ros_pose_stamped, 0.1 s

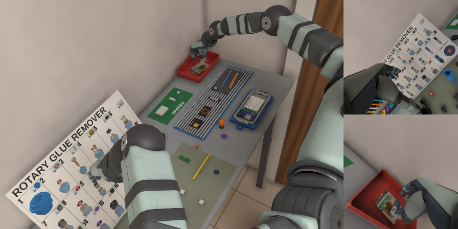R 680 -445 62, 1 1 -100, 98 -18 1, 7, tips 15 26 90, 14 55 92, 5 36 61, -8 34 55. L 468 293 271, 0 0 -100, -100 0 0, 81, tips 13 10 103, 18 -89 104, 3 -89 105, -11 -90 102. Base. Camera 90 513 879, 45 -54 -71, -83 -54 -11
right_pose: {position: {x: 0.6802, y: -0.4450, z: 0.0616}, orientation: {x: 0.768, y: 0.640, z: 0.007, w: 0.002}}
right_gripper: {position: 0.0073}
right_thumb: {thumb_x: 0.0148, thumb_y: 0.0255, thumb_z: 0.0901}
right_index: {index_x: 0.0145, index_y: 0.0545, index_z: 0.0921}
right_middle: {middle_x: 0.0054, middle_y: 0.0363, middle_z: 0.0614}
right_ring: {ring_x: -0.0081, ring_y: 0.0339, ring_z: 0.0547}
left_pose: {position: {x: 0.4681, y: 0.2926, z: 0.2714}, orientation: {x: 0.707, y: -0.707, z: -0.001, w: 0.000}}
left_gripper: {position: 0.0806}
left_thumb: {thumb_x: 0.0126, thumb_y: 0.0103, thumb_z: 0.1033}
left_index: {index_x: 0.0177, index_y: -0.0890, index_z: 0.1043}
left_middle: {middle_x: 0.0034, middle_y: -0.0895, middle_z: 0.1053}
left_ring: {ring_x: -0.0106, ring_y: -0.0901, ring_z: 0.1021}
base: {forward: 0.0000, left: 0.0000, turn_left: 0.000}

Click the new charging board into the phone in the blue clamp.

right_pose: {position: {x: 0.6806, y: -0.4453, z: 0.0624}, orientation: {x: 0.768, y: 0.640, z: 0.007, w: 0.002}}
right_gripper: {position: 0.0071}
right_thumb: {thumb_x: 0.0148, thumb_y: 0.0254, thumb_z: 0.0901}
right_index: {index_x: 0.0143, index_y: 0.0544, index_z: 0.0920}
right_middle: {middle_x: 0.0054, middle_y: 0.0364, middle_z: 0.0616}
right_ring: {ring_x: -0.0082, ring_y: 0.0340, ring_z: 0.0548}
left_pose: {position: {x: 0.4681, y: 0.2925, z: 0.2717}, orientation: {x: 0.707, y: -0.707, z: -0.002, w: 0.000}}
base: {forward: 0.0000, left: 0.0001, turn_left: 0.000}
